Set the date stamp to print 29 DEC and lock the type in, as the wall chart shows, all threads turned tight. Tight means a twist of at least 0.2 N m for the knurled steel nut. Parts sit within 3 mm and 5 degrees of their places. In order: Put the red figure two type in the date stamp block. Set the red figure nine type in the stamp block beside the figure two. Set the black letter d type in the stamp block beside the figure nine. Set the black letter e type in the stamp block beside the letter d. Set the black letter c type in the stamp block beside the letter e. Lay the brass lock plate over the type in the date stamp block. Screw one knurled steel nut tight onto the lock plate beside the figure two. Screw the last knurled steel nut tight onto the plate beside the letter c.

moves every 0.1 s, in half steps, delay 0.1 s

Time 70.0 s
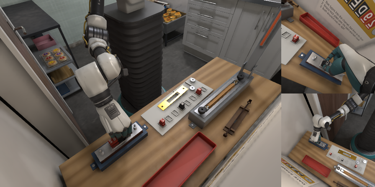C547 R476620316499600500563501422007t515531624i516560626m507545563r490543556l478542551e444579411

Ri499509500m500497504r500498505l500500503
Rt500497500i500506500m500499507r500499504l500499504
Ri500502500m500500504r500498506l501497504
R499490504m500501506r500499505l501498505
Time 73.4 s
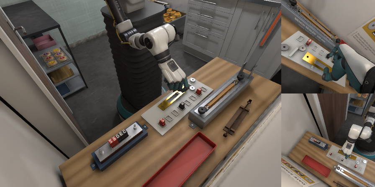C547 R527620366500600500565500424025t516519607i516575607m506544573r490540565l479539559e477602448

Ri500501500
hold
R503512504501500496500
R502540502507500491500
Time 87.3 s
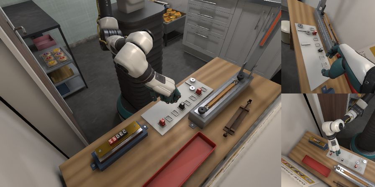C547 R515614348500600501600500495046t515517624i523577626m506579625r490540566l479539559e459585416

R608496589500440498500t500499500i500501500m500499500r500500501
R606496589500440500500
R608496591500440500500
R599496584498444500500
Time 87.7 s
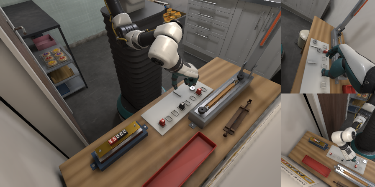C547 R537614366500600501593500538046t515517624i523578626m506578625r490540566l479539559e478584421

R581496571498454500500
R553494547500470500500
R523496521
hold
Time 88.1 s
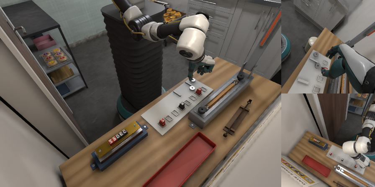C547 R552613378499600500578501562047t515516624i523578626m506578625r490540566l479539559e494578426

R498498502500500498500
hold
hold
hold
R500502502t500501500i500498500m500499500
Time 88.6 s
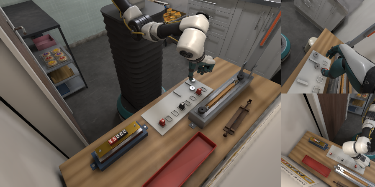C547 R551614378500600500578500562047t515516624i523578626m506578625r490540566l479539559e494578426

R498526500t500505500i500495500m500495500
R494554501
R494568503t500501500i500499500m500499500
R496566503t500506499i500497499m500498499r500500498
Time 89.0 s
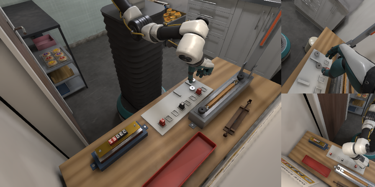C547 R551619378500600500578500562040t515519624i523574626m506574625r490540566l479539559e494579427

R498554502t500501500i500498500m500499500r500500499
R500544502t500506499i500495499m500496499r500500498l500500499
R500524502t501510498i500494499m500494499r500500497l500500497
Rt500498500i500501500m500500501r500500501l500500501
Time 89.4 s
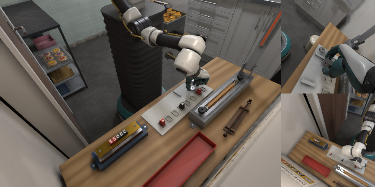C547 R551632378500600501578500562035t515522624i523571625m506573625r490540565l479539559e493580427

Ri500503501
Rr500500502l500500502
Rt500497501i500502501
hold
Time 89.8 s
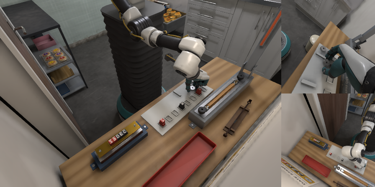C547 R551633378500600500578500562035t515522624i524573625m506572625r490540566l479539559e493579427

Rt500505501i500499500m500495500
Rt500505500
Rt500506500m500494500
Rt500505500m500494500
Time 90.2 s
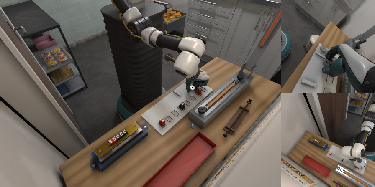C547 R551633378500600500578500562032t515524625i524574626m506568626r490540566l478539560e493580427

Rt500504500m500494500
Rt500504500m500494500
Rt500501499i500497499m500499499
Rt500506498i500495499m500497498r500500499l501500499
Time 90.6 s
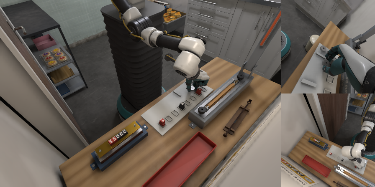C547 R551633378500600500578500562026t515527625i524574626m506563626r490540566l478539560e493580427

Rt501512496i499492498m500495497r500500497l501500497
Rt501515496i499492499m500493497
R501490504r500500497
R501464504t501513497m500493497r500500497l501500498
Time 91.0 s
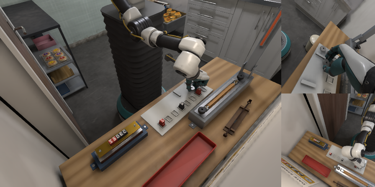C547 R551633378500600500578500562023t516530624i524572625m506563625r490540563l479539557e493580427

R501436504l501501498
R501416504t500511497i500496499m500490497r500500497l501501498
R496410501500502502500t499511497r500500497l500500498
R476414485500512502500
